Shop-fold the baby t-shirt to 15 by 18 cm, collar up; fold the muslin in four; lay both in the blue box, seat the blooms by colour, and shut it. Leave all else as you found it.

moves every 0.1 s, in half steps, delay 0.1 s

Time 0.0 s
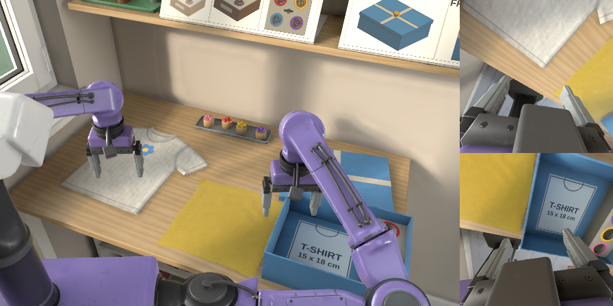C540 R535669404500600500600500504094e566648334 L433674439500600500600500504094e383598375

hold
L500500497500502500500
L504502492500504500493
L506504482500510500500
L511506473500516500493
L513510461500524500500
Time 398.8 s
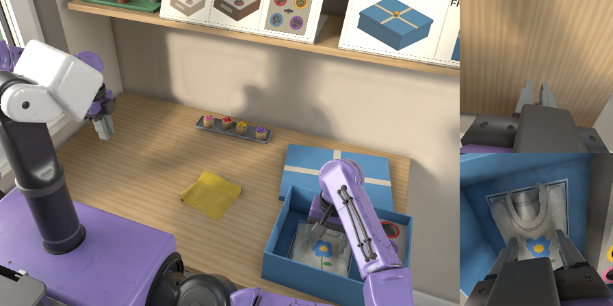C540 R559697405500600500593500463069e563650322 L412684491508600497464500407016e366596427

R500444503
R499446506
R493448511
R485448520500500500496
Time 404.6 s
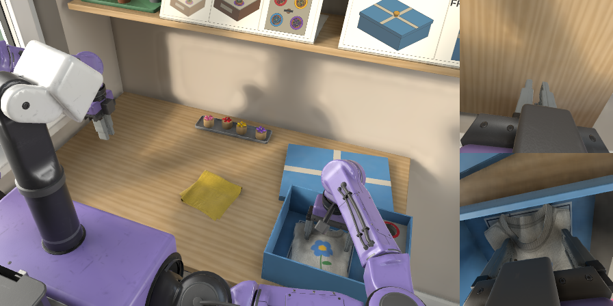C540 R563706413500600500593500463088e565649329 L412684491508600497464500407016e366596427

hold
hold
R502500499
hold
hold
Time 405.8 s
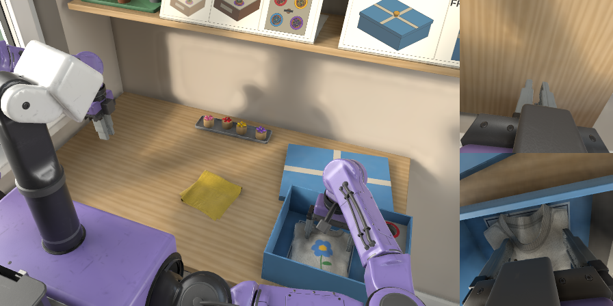C540 R564705412500600500593500463092e564649328 L412684491508600497464500407016e366596427

R496444501
R496438501
R494432502
R494432502
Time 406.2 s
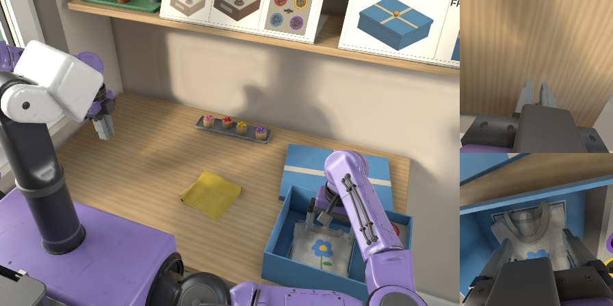C540 R563696413500600500593500463092e564647329 L412684491508600497464500407016e366596427

R493436503
R490440503499500498497
R481442508
R469440512500500500495e499478524
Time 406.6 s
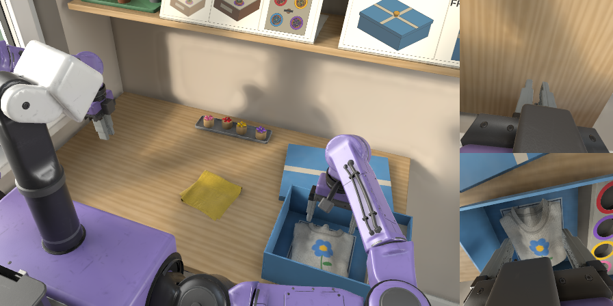C540 R562687413500600500593500463089e564644330 L412684491508600497464500407016e366596427

R455440518e498476530
R445442524500500500495
R435450527
R430458531500500500495
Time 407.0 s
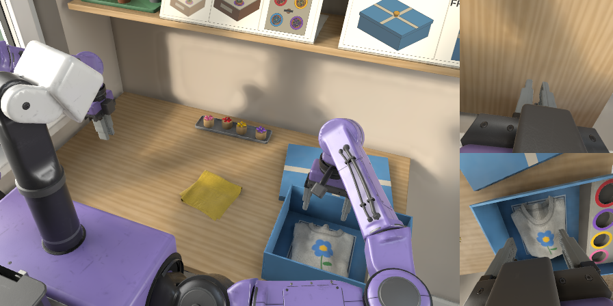C540 R556678416500600500593500463079e564640335 L412684491508600497464500407016e366596427

R424470533
R419482537498500501495
R408492546e488464561
R396500556498500501494e484464575
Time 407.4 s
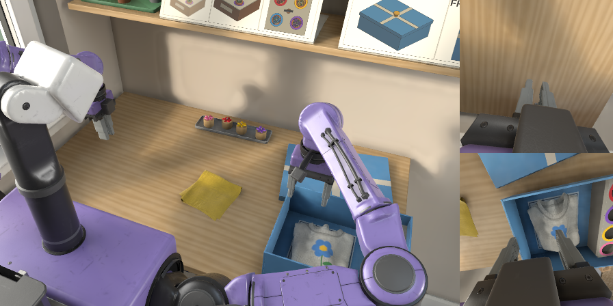C540 R546674420500600500593500463069e563635340 L412684491508600497464500407016e366596427

R385504565e478464587
R381504569
R387506564
R400504555503500500497
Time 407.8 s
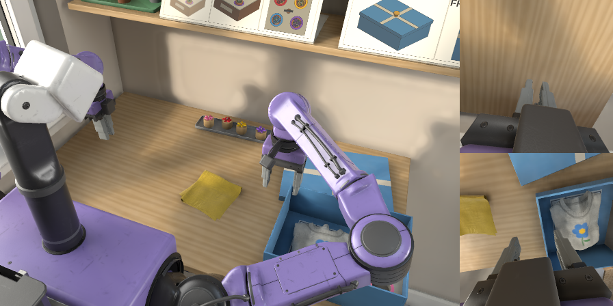C540 R528674430500600499593499463063e559628355 L412684491508600497464500407016e366596427

R427504541
R455502527
hold
hold
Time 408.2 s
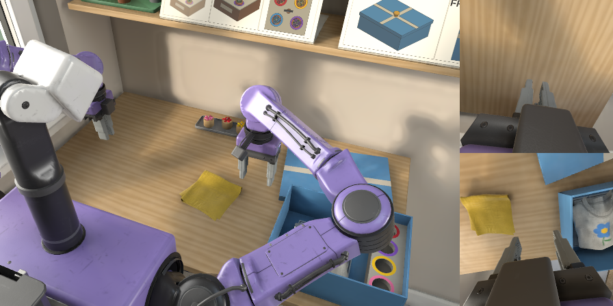C540 R518674436501600500593499463060e556625362 L411684491508600497464500407016e366596427

R497500503
hold
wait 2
R497502503500496500500
R495504507500492500497
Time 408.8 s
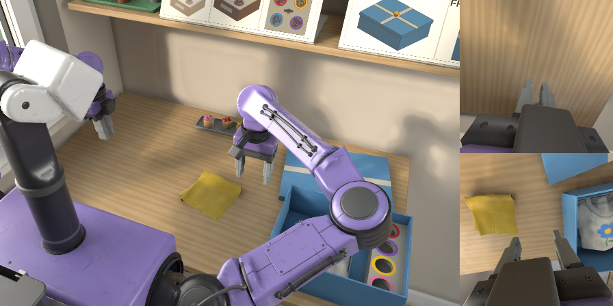C540 R517674437500600500593500463060e555625363 L412684491508600497464500407016e366596427

R491508515500486500500e497510518
R486512524500480500500e494512528
R480516532500472500500e491514536
R475520539500464500500e487516544
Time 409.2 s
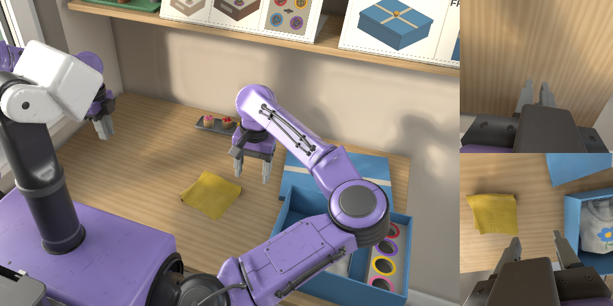C540 R515676439500600500595500470057e554626366 L412684491508600497464500407016e366596427

R471524544500458500495
R469526548500454500500
R468528552500452500494
R466530553500450500500
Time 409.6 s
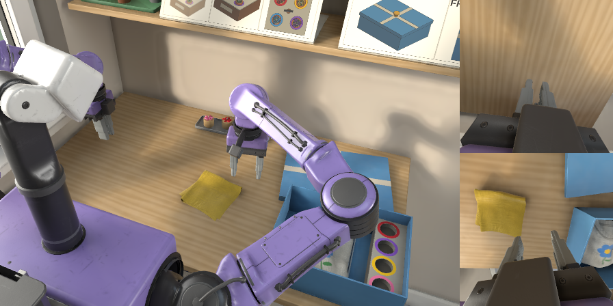C540 R511679446500600500600500490046e552629374 L412684491508600497464500407016e366596427

R466530551500448500497
R468532549501448502495e476536553
R470530545501448502497
R473530543501450502497
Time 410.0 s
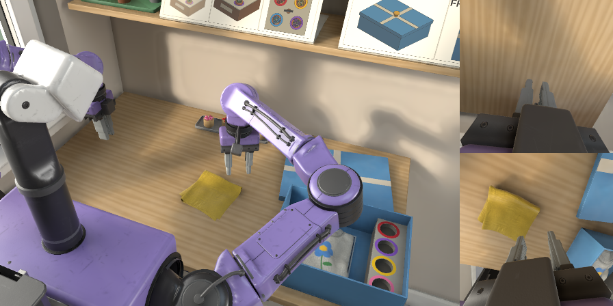C540 R507683454500600500599500517040e548633382 L412684491508600497464500407016e366596427

R476528537500452500500
R477530532500454500500
R477532529502452499500
R480534529503450500496e484536528
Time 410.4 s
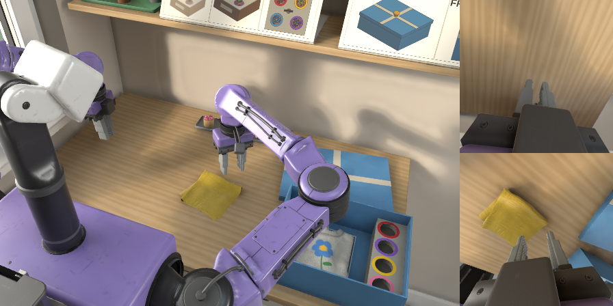C540 R503688459500600499591500541038e544637387 L412684491508600497464500407016e366596427

R480536529501448502500e483540529
R480536529500446500500e481542528
R480536526500448500500
R480534524500450500497
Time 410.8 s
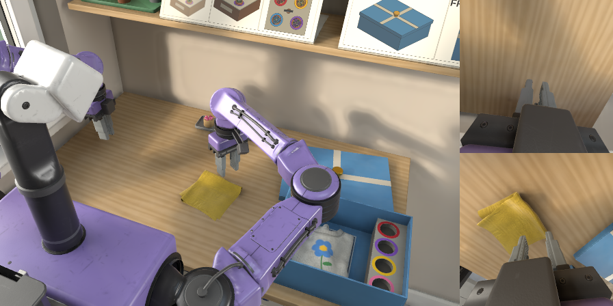C540 R500693464500600500577500563034e542643392 L412684491508600497464500407016e366596427

R484530521500454500500
R485528517500460500500
R490520513502468499500
R492516509502478499500
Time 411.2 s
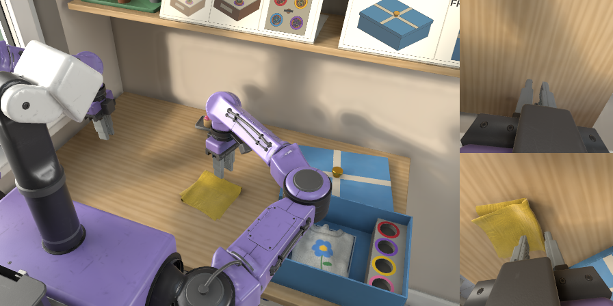C540 R497698467500600499560501580031e539646395 L412684491508600497464500407016e366596427

hold
R498504504501494502500
hold
hold
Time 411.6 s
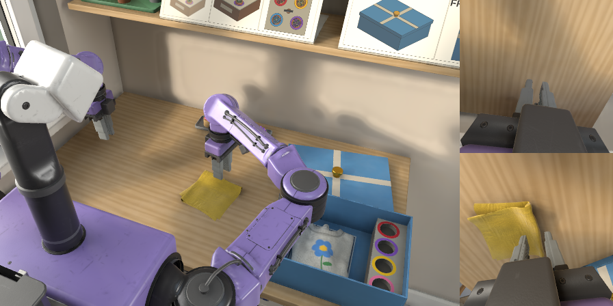C540 R497699468500600500554500584031e539647395 L412684491508600497464500407016e366596427

R500500500500500500500
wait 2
R499504498
R497510497
R499520496e503518500
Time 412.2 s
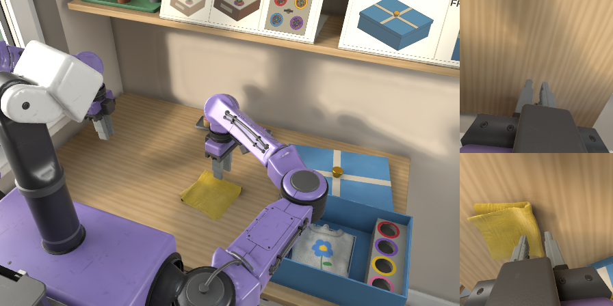C540 R497699468500600500554500584031e539647395 L412684491508600497464500407016e366596427

R498526494
R498530494
R499530496
R499528496
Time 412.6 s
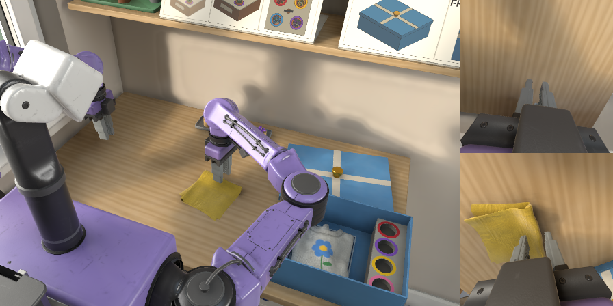C540 R496703467500600500554500584031e539650395 L412684491508600497464500407016e366596427

R499524498
R499520498
R500518500
R500516500
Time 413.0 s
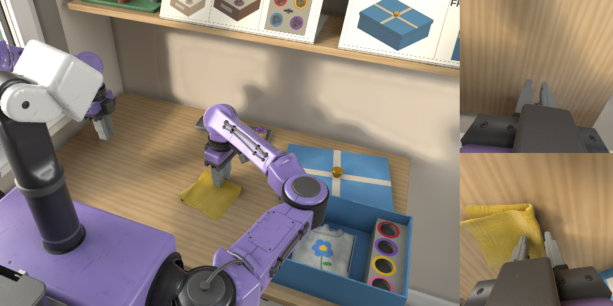C540 R496707467500600500554500584031e539652395 L412684491508600497464500407016e366596427

hold
R500508500
hold
R500502500500500500497
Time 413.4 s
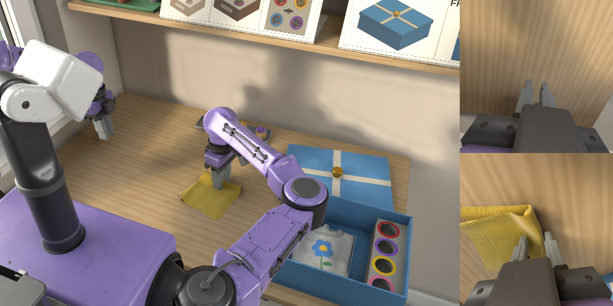C540 R496708467500600500554500584031e539652395 L412684491508600497464500407016e366596427

hold
hold
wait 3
R500502500500500500497
R501502502
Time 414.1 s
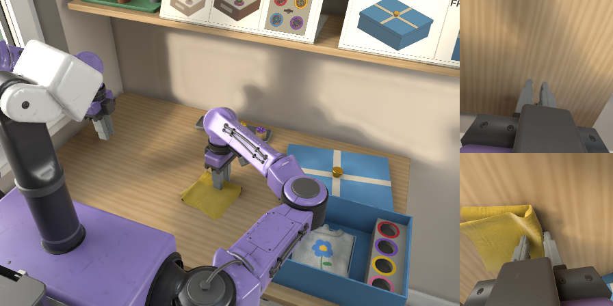C540 R496709467500600500554500584028e539652395 L412684491508600497464500407016e366596427

R503502503500500500496
R504502505
R505502506500500500496
R505502506
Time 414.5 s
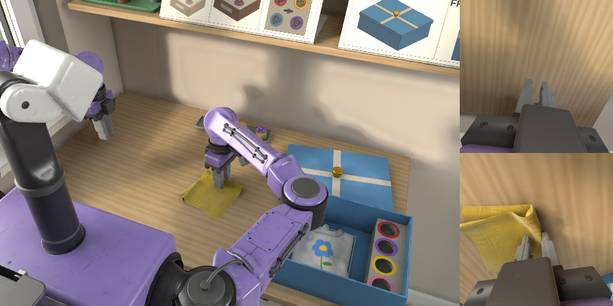C540 R496709467500600500554500584018e539652395 L412684491508600497464500407016e366596427

R503502507500500500496
R503502507
R503502507500500500496
R506502508
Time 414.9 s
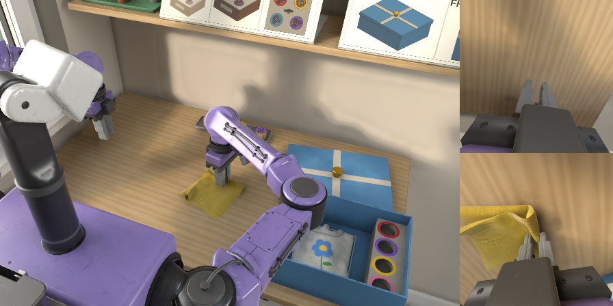C540 R497709468500600500554500584010e539652395 L412684491508600497464500407016e366596427

R506502508500500500497
R505502506
R504502505500500500497
hold
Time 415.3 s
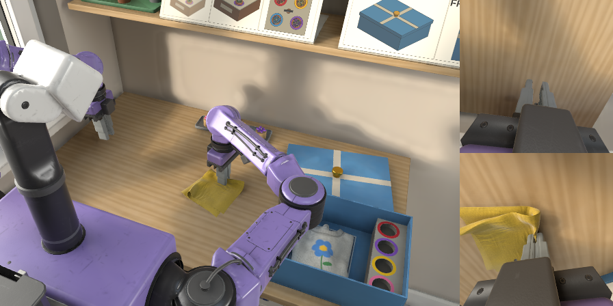C540 R498709469500600500554500584002e538652396 L412684491508600497464500407016e366596427

hold
hold
R501498502
R501494502502500499505
R501486502
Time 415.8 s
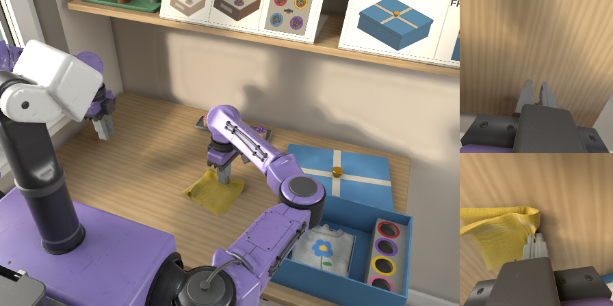C540 R498709469500600500554500584002e538652396 L412684491508600497464500407016e366596427

R500478500e500492500
R500470500500500500500e498490501
R499466498e498492501
R497460497e498486501
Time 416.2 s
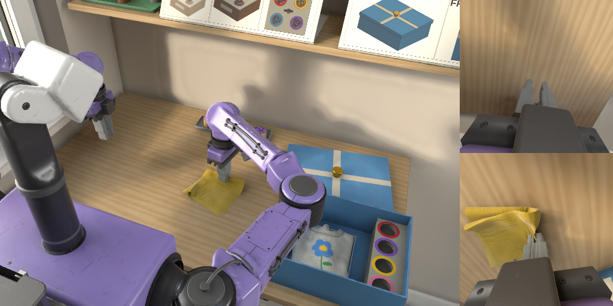C540 R498705469500600500554500584002e538651396 L412684491508600497464500407016e366596427

R493456495500502500500e500478497
R491448489500504500500e500468497
R487440484500508500500e502460493
R484434480500510500500e501458494
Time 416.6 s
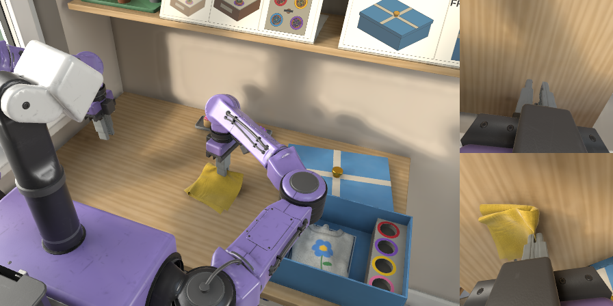C540 R497698468500600500555500583002e538647395 L412684491508600497464500407016e366596427

R483430475500512500500e502454490
R483432473500514500500e502456490
R489434470498516501500e506458485
R495438465498520501500e511456478
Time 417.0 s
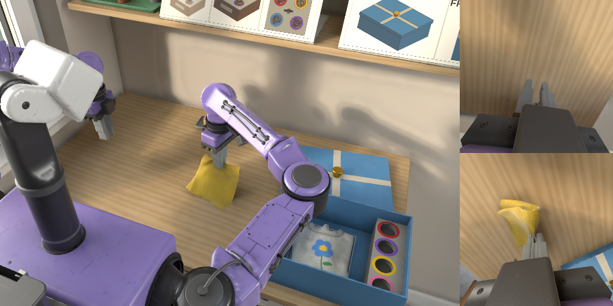C540 R494688465500600500561500579002e539641394 L412684491508600497464500407016e366596427

R503438462498524501500e516456472
R512438454500532500500e521454465
R520438448499538498500e524452457
R525440441499544498500e529454450
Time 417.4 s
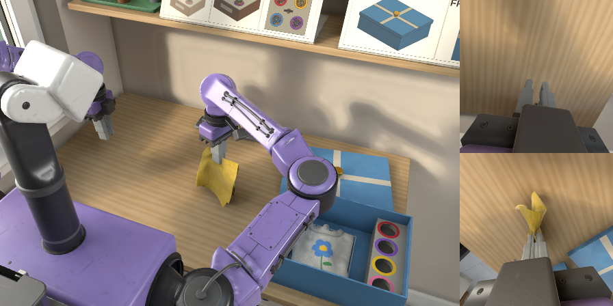C540 R495679459500600501572500570002e542634389 L412684491508600497464500407016e366596427

R526442440497546500500
R527446442498546501500
R526454446498544501500
R522462457500536500500
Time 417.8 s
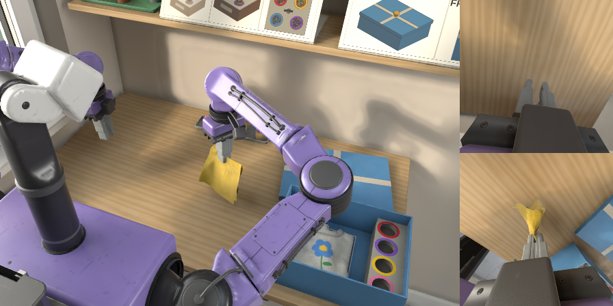C540 R499671451500600500584500554002e545629383 L412684491508600497464500407016e366596427

R516474466500526500500
R509484480499516498500
hold
R502496496
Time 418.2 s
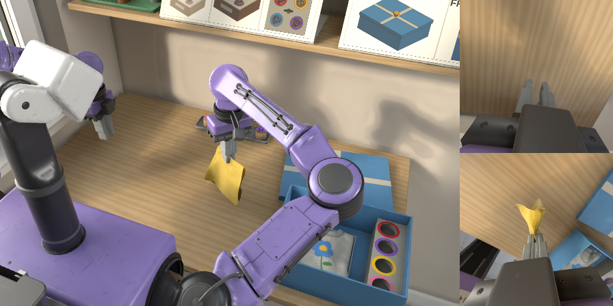C540 R501667446500600500591500541002e547625377 L412684491508600497464500407016e366596427

hold
hold
hold
hold
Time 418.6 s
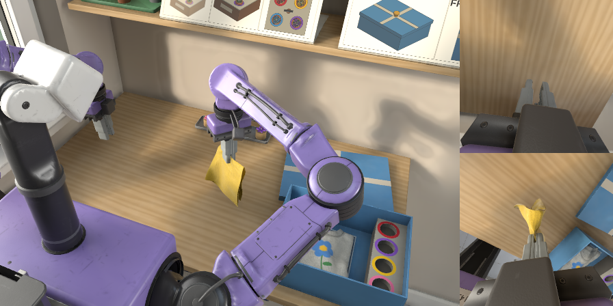C540 R501667446500600500591500541002e547624377 L412684491508600497464500407016e366596427

hold
hold
hold
hold
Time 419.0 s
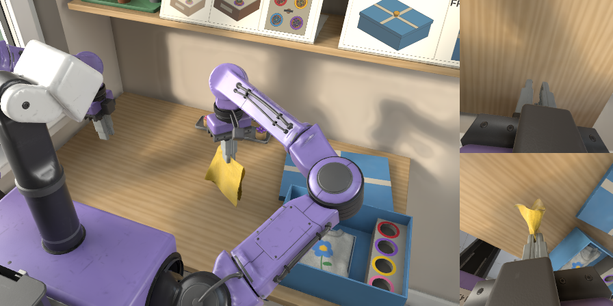C540 R501667446500600500591500541002e547624377 L412684491508600497464500407016e366596427

hold
hold
R503496495501504502500
R508490488501508502500
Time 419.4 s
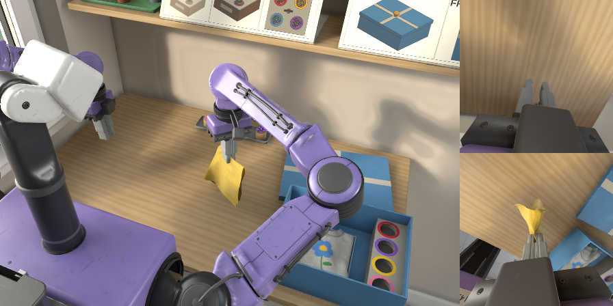C540 R501667446500600500591500541002e547624377 L412684491508600497464500407016e366596427

R517480476500516503500
R525472467500524503500
R533464455500532503500
R540460447498538504500e523486440
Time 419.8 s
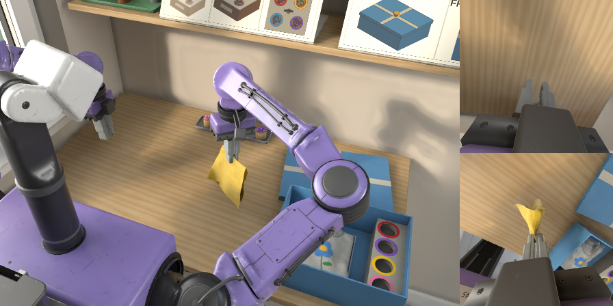C540 R504663442499600500595501531002e549622372 L412684491508600497464500407016e366596427

R545458441498542504500e525488433
R548460435497542505500
R550466434497542505500
R551474436497540505500
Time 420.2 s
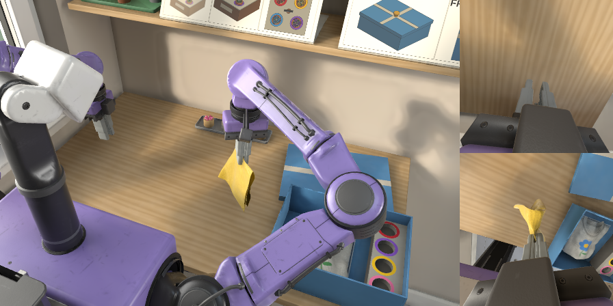C540 R510658434497600500599503513002e552621364 L412684491508600497464500407016e366596427

R552484437499538506500
R555492437499536506500
R561498435501534507500e529532422
R567500433500534510500e530542416
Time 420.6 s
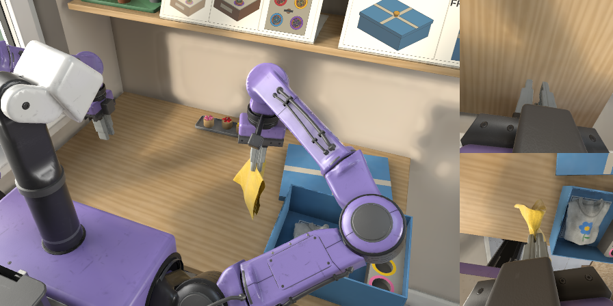C540 R519656423493600501599507491002e557622349 L412684491508600497464500407016e366596427

R570500433500534510500e529550415
R571502435502534512500
R567502440502530512500
R562504447502526512500
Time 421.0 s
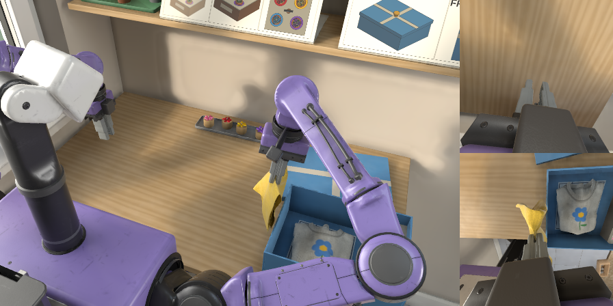C540 R529656413488599504596513474002e561630337 L412684491508600497464500407016e366596427

R553504457502520512500
R545506466502514509500
R535510474503508510500
R531516478503506510500
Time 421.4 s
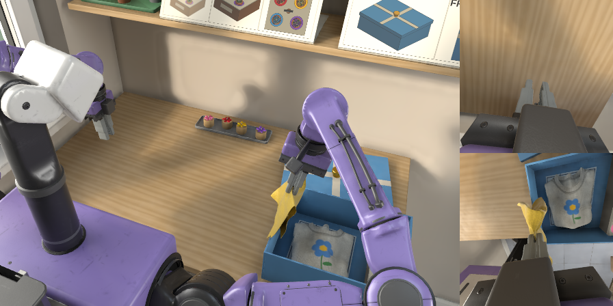C540 R537657407483598506592518466002e563636329 L412684491508600497464500407016e366596427

R525522483503504510500
R520528486503504510500
R514530491503502510500
R509532495503502510500
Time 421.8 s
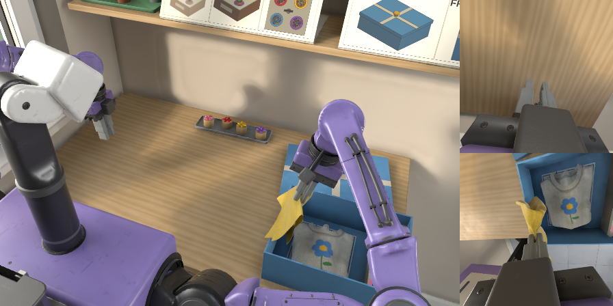C540 R540660405477597509590524465002e563642325 L412684491508600497464500407016e366596427

R504534499505502509500
R500536500505502509500
R500536500505500509500
R497536500503500510500
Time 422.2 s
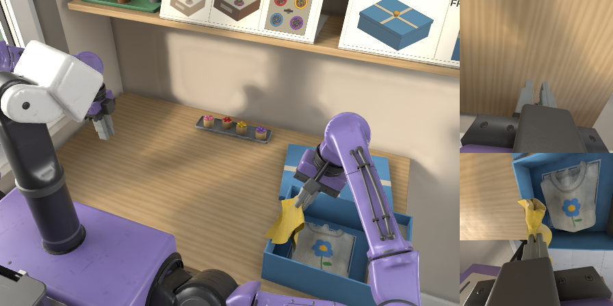C540 R541665405473596511589529465002e563646322 L412684491508600497464500407016e366596427

R497534500503500510500
R498530501
hold
R500510500
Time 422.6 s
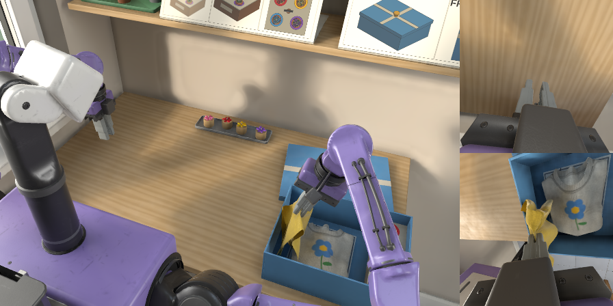C540 R540670405469594512588533465002e563649320 L412684491508600497464500407016e366596427

R500504500501500502500
hold
hold
hold
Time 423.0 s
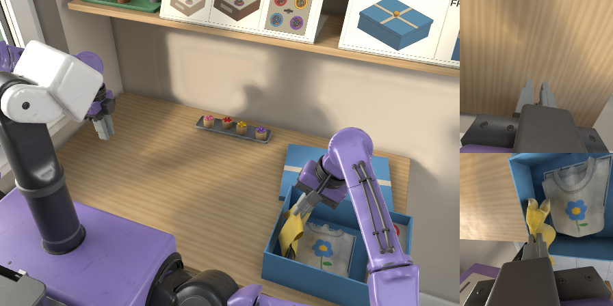C540 R540671405468594513587534465002e563649320 L412684491508600497464500407016e366596427

hold
hold
hold
hold
